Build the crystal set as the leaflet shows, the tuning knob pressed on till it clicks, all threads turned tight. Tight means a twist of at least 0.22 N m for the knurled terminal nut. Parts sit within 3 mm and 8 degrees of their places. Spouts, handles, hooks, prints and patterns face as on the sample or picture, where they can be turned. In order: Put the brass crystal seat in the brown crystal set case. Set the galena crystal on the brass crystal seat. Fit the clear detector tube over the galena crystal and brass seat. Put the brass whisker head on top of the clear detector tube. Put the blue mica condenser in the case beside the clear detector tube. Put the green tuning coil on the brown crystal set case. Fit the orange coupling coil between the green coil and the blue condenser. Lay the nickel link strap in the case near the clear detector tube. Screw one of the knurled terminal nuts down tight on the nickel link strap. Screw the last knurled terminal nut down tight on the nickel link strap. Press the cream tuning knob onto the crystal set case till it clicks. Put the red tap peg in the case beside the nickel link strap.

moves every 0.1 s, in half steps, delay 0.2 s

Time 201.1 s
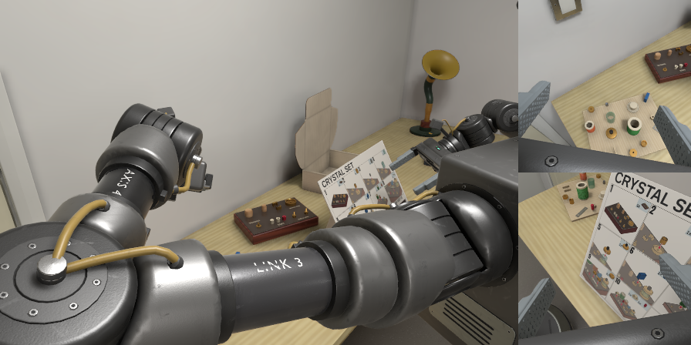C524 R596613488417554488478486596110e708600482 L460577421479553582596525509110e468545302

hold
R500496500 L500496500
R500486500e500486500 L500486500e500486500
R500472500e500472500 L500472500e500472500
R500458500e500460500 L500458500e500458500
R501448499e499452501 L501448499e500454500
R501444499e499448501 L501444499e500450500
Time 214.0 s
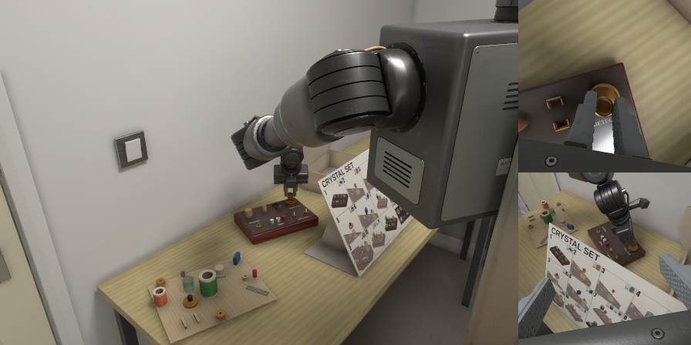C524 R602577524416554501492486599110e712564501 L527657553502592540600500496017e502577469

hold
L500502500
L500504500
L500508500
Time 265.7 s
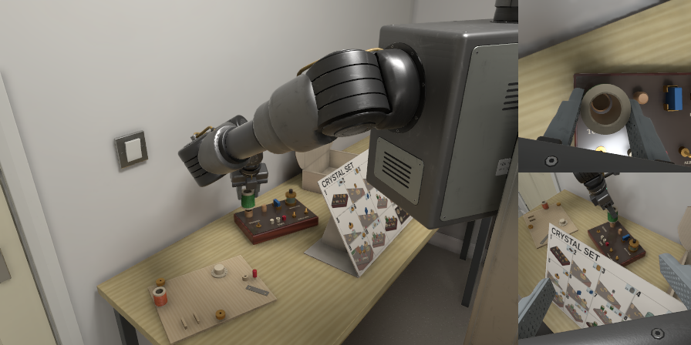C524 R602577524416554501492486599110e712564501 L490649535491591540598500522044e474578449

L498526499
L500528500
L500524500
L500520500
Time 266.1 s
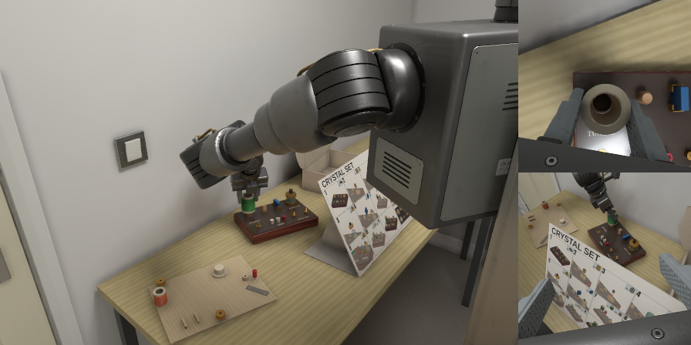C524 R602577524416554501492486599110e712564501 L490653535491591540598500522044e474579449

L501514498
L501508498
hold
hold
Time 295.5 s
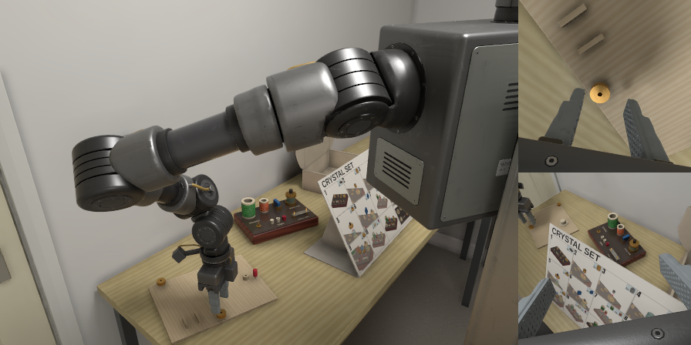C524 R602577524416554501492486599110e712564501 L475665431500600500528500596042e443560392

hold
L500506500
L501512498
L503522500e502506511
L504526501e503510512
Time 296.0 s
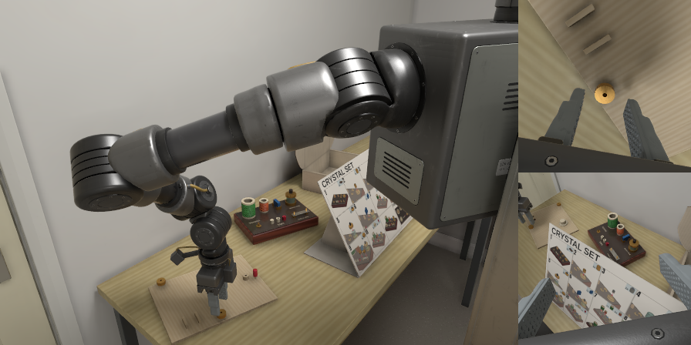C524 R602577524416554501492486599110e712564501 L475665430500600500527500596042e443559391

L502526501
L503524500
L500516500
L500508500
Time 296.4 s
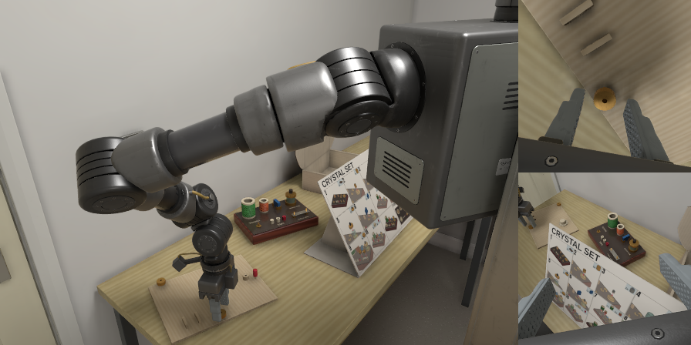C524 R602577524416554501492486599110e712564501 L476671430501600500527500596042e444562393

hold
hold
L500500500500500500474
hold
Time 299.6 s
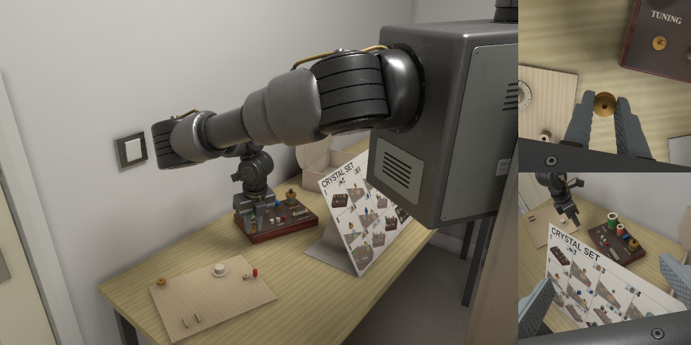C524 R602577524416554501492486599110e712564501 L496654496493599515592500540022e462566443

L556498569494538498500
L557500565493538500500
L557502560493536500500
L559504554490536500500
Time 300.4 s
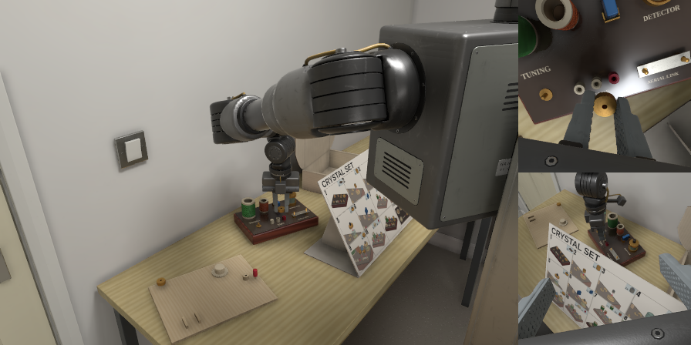C524 R602577524416554501492486599110e712564501 L518655523501600506599499488022e489564470

L527504517494518501500
L516502512497510500500
hold
hold
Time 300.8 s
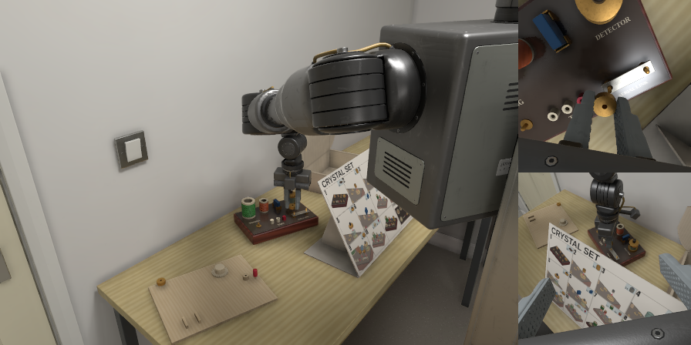C524 R602577524416554501492486599110e712564501 L527656529500600500595500469022e507562478

hold
hold
L501502498
L503504500
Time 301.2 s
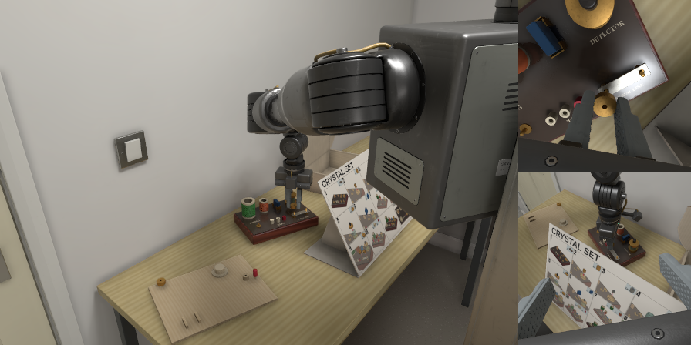C524 R602577524416554501492486599110e712564501 L528657530500600500595500468022e507562478

L503508500
L501512498
L501516498
L500516500
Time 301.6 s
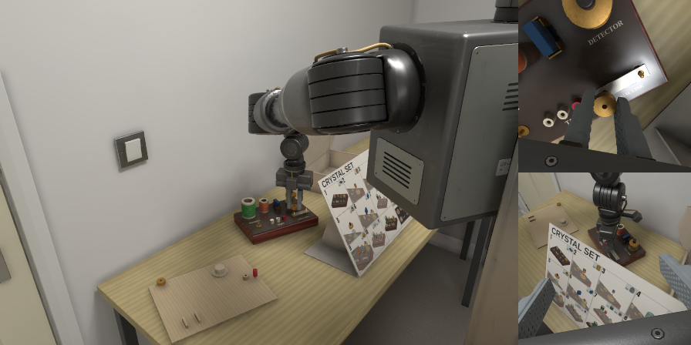C524 R602577524416554501492486599110e712564501 L528658529500600500595500468022e508563478

L500514500
L498514499
L501510498
L500506500
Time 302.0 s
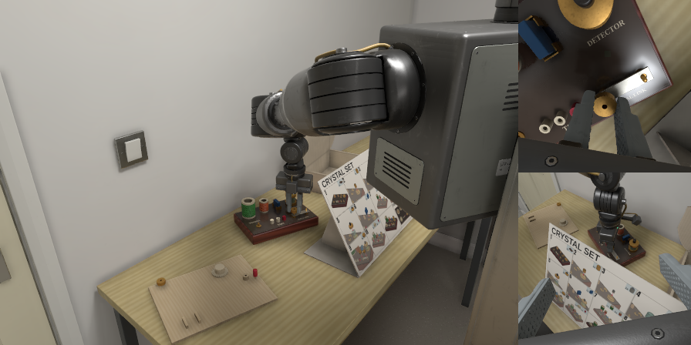C524 R602577524416554501492486599110e712564501 L528661529500600500595500468022e510564478

hold
hold
hold
L500502500500526500509
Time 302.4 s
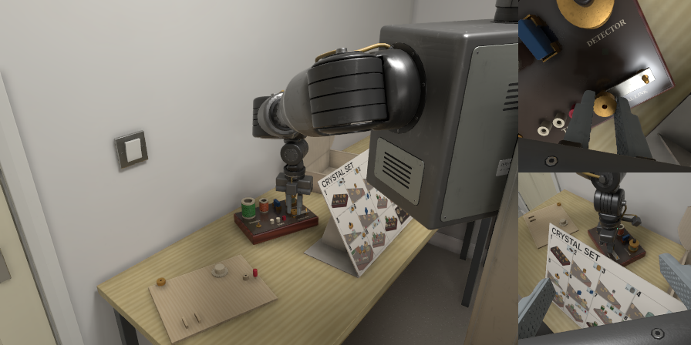C524 R602577524416554501492486599110e712564501 L528662529500600500595500468022e510565478

L500502500500554500500
L500502500500584500500
L500502500500604500500
L500502500500616500500
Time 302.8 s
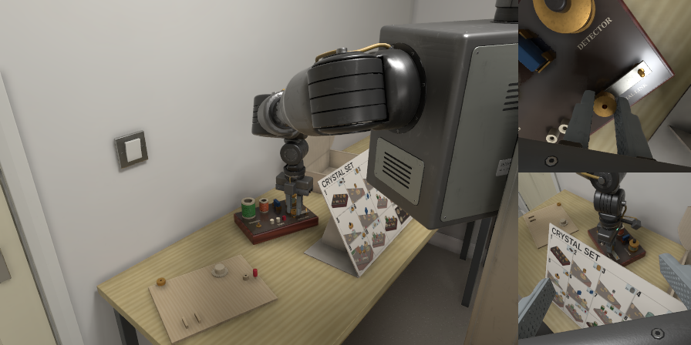C524 R602577524416554501492486599110e712564501 L528662529500600500585500447022e510564479

L500502500500618500500
L500502500500618500500
L500502500502614501500
L500502500502596501500
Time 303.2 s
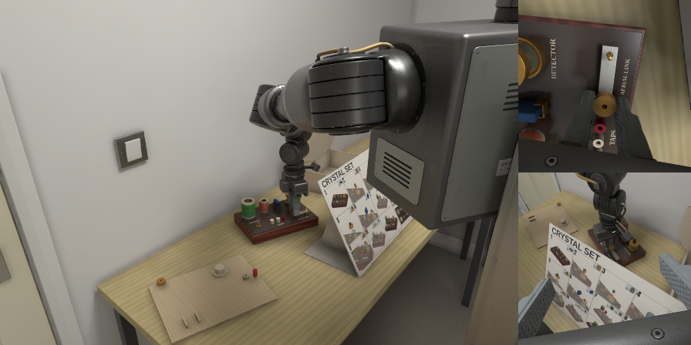C524 R602577524416554501492486599110e712564501 L528662529500600500521500402022e511560480

L500502500500572500510
L500502500499540502500
L500502500499512502500
L500502500500478500500
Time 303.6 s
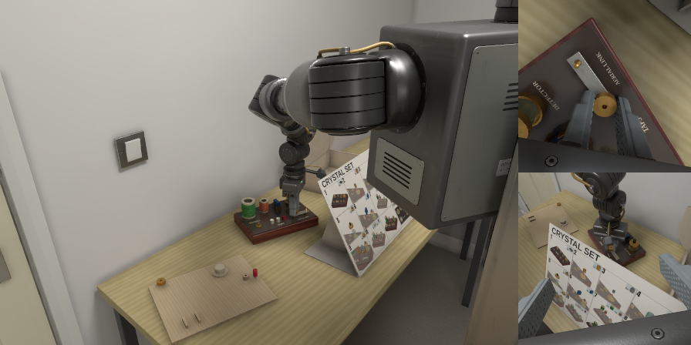C524 R602577524416554501492486599110e712564501 L528662529500600500461500408022e511556482

L500500500500448500500
L500500500500418500500
L500500500500398500500
L498500499500386500500
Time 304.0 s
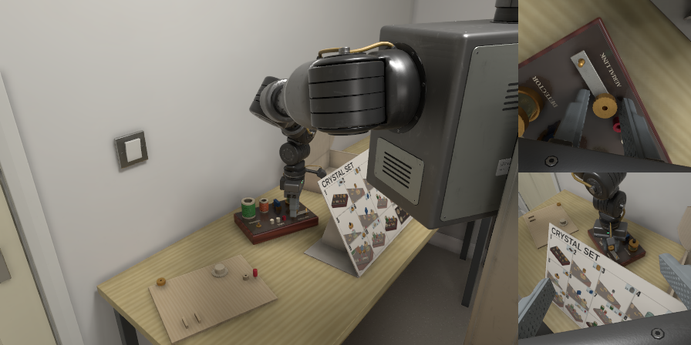C524 R602577524416554501492486599110e712564501 L528662529500600500489500401032e512558481

L498500499500384500500
L500500500500384500500
L500500500500386500500
L500500500500386500500
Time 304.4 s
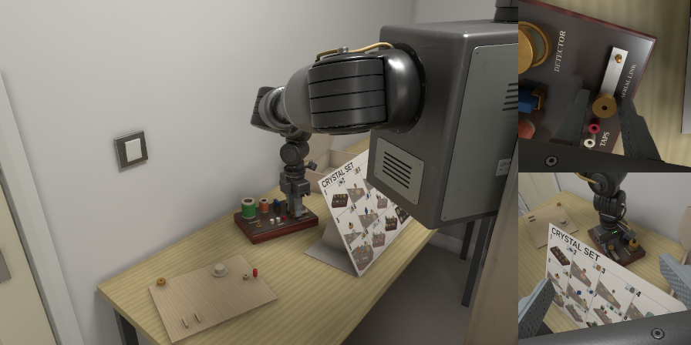C524 R602577524416554501492486599110e712564501 L528662529500600500564500423032e511562479

L500500500500384500500
L500500500500384500500
L498500499500386500500
L498500499500386500500
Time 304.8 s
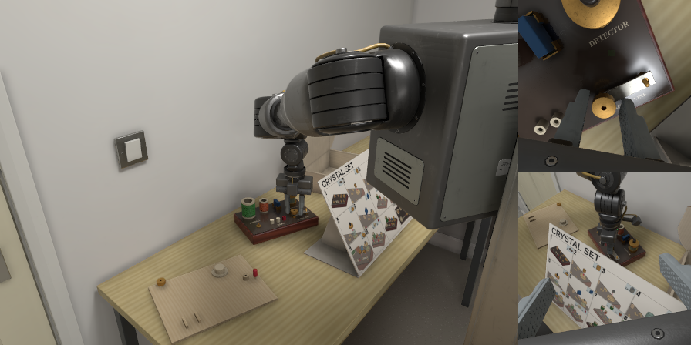C524 R602577524416554501492486599110e712564501 L528662529500600500599500483032e511565478

L500500500500386500500
L501500498500384500500
L503500500500384500500
L500500500500384500500
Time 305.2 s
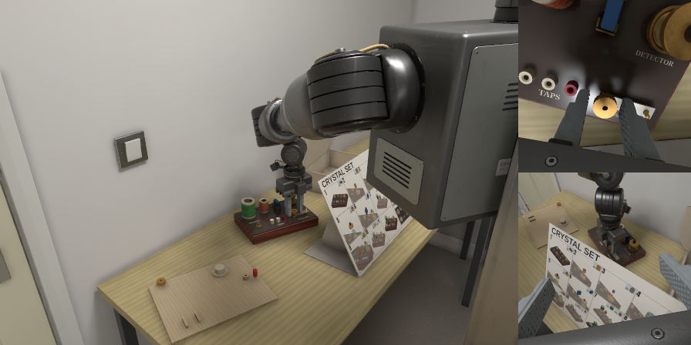C524 R602577524416554501492486599110e712564501 L528662529500600500574500567032e511570476

L500500500500384500500
L500500500500384500500
L500500500500386500500
L501500498500386500500
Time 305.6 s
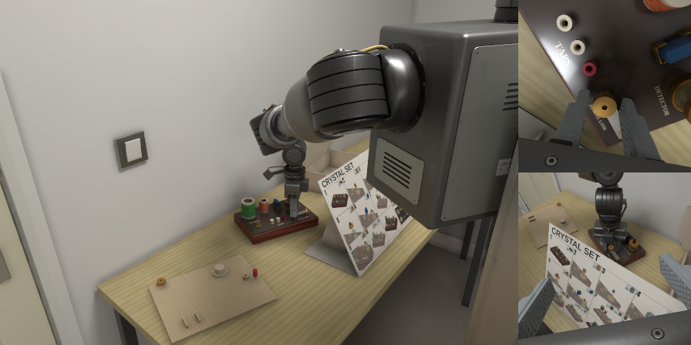C524 R602577524416554501492486599110e712564501 L528662530500600500503500600032e511573475

L500498500500384500500
L500500500500384500500
L500500500500384500500
L500500500500384500500
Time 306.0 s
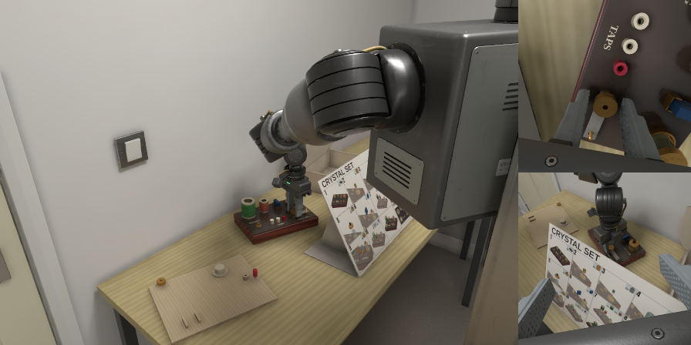C524 R602577524416554501492486599110e712564501 L528662529500600500437500578032e511575474

L498500499500384500500
L500500500500384500500
L498500499500386500500
L500500500500386500500
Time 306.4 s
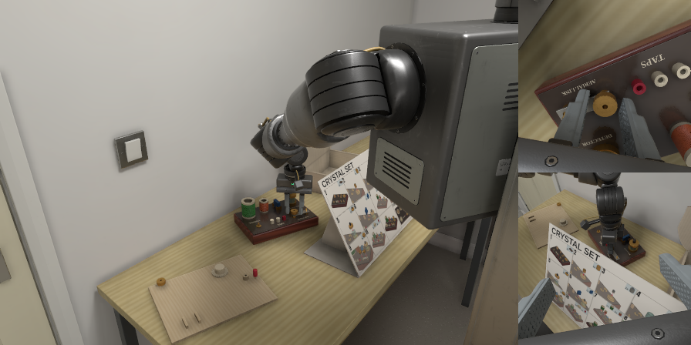C524 R602577524416554501492486599110e712564501 L528662530500600500400500508032e512578473

L500500500500384500500
L501500498500386500500
L500500500502388501500
L500500500502406501500
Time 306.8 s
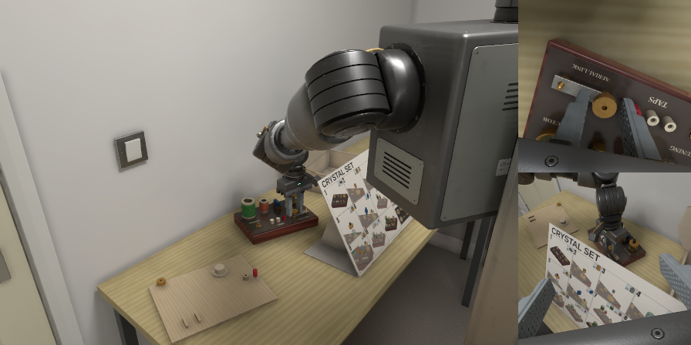C524 R602577524416554501492486599110e712564501 L528662529500600499425499434032e513581471

L500500500501426498488
L500500500501458498500
L498500499500482500500
hold
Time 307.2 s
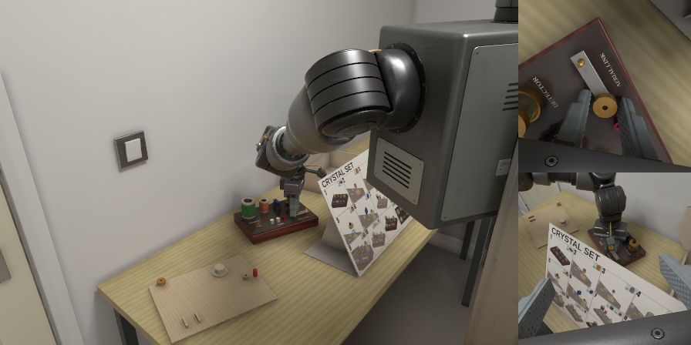C524 R602577524416554501492486599110e712564501 L528662529500600500478500402023e514585468

hold
hold
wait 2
L498500499500526500500e505510494
L500500500500554500500
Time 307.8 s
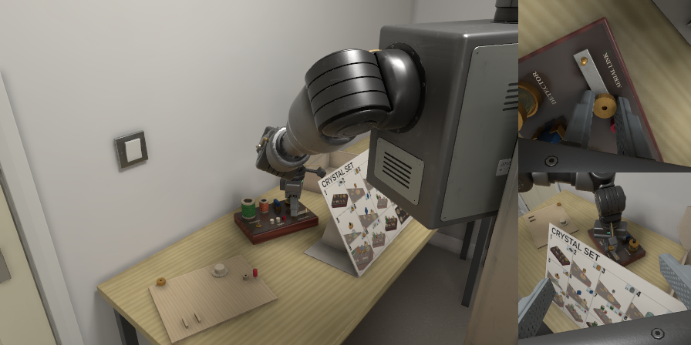C524 R602577524416554501492486599110e712564501 L528662529500600500480500402022e514585468

L500500500500582500500
L500500500500602500500
L500500500500614500500
L500500500500616500500
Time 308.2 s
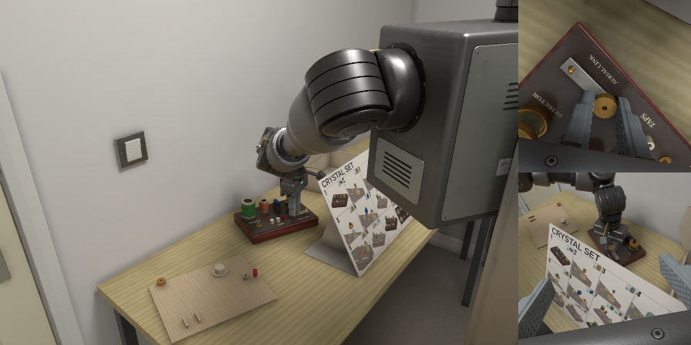C524 R602577524416554501492486599110e712564501 L528662529500600500442500419022e514585468

L500500500500616500500
L500500500500616500500
L500500500500614500500
L502500501500616500500
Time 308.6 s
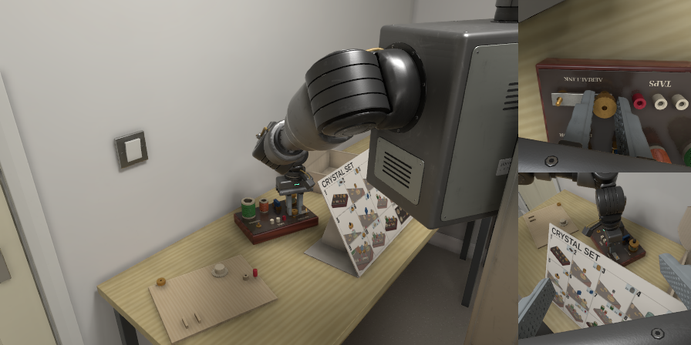C524 R602577524416554501492486599110e712564501 L528662529500600500400500496022e513580471

L502500501500616500500
L502500501502614501500
L502500501502616501500
L502500501500616500500
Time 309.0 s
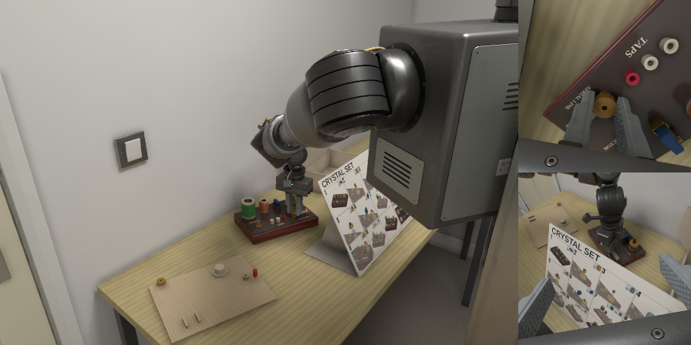C524 R602577524416554501492486599110e712564501 L528662529500600500428500569022e512577473

L502500501500616500500
L502500501500616500500
L503500500500616500500
L503498500500616500500
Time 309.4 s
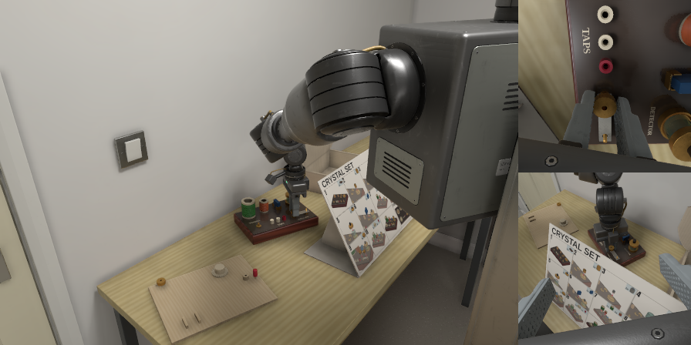C524 R602577524416554501492486599110e712564501 L528662529500600500500500600022e512574474

L503498500500616500500
L503498500500616500500
L503498500500616500500
L501498498500616500500
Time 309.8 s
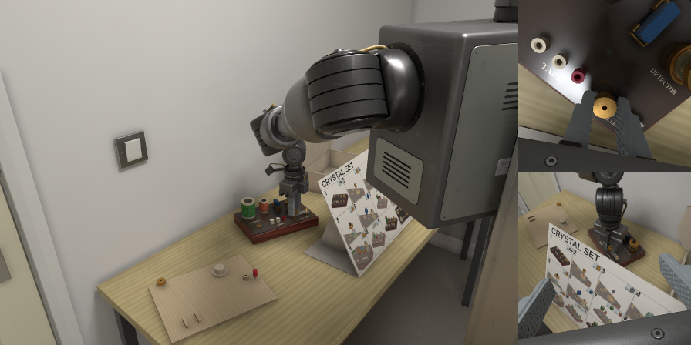C524 R602577524416554501492486599110e712564501 L528662529500600500573500569022e512572476

L501498498500616500500
L501498498500616500500
L501498498500616500500
L501498498500616500500
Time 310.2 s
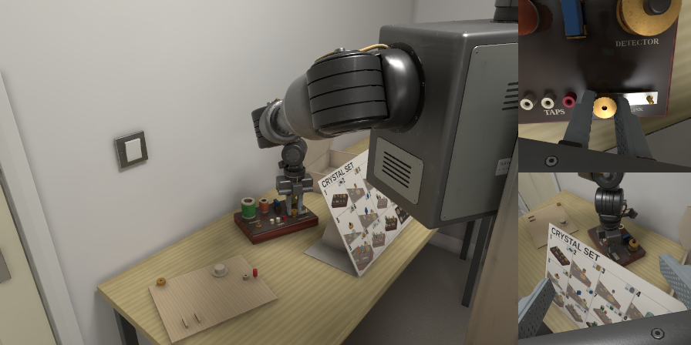C524 R602577524416554501492486599110e712564501 L528662530500600500600500505022e511569477

L501498498500616500500
L500498500500616500500
L500498500500616500500
L500498500500616500500
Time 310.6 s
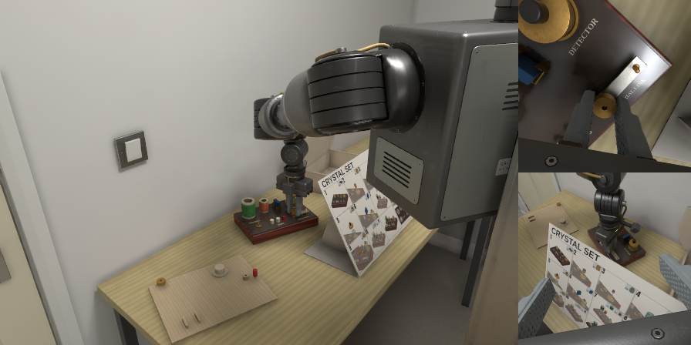C524 R602577524416554501492486599110e712564501 L528662529500600500572500431022e511566478

L500498500500616500500
L500498500500612500500
L500498500502594501500
L500498500502572501510
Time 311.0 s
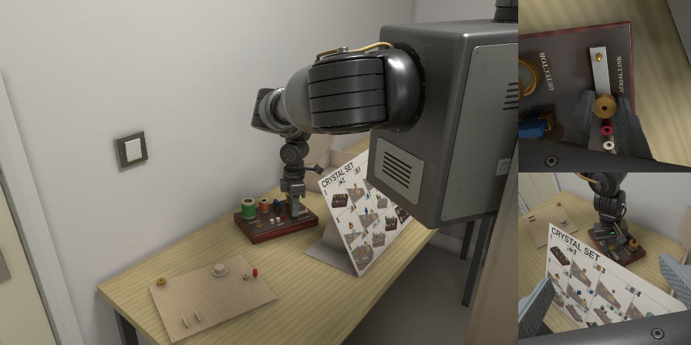C524 R602577524416554501492486599110e712564501 L528662529500600500491500400022e511561480

L500498500500540500500
L500498500500512500500
L500500500500478500500
L500500500500448500500
